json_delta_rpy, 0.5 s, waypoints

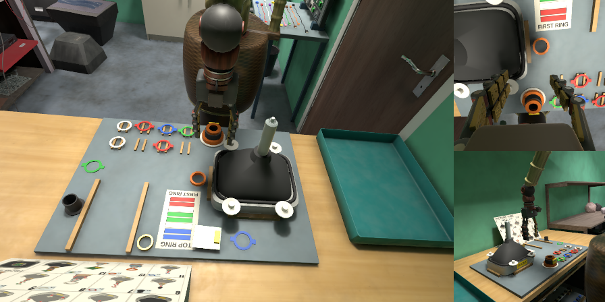R 575 44 935, 0 1 -100, 8 -100 -1, 76. Base. Camera 1040 96 1400, -66 -1 -75, -13 99 10

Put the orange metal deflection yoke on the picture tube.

{"arm": {"position": {"x": -134.7, "y": -17.5, "z": -80.3}, "rotation": {"roll": -0.2, "pitch": 0.2, "yaw": 6.5}}, "base": {"forward": -0.1, "left": 0.0, "turn_left": 0.0}}
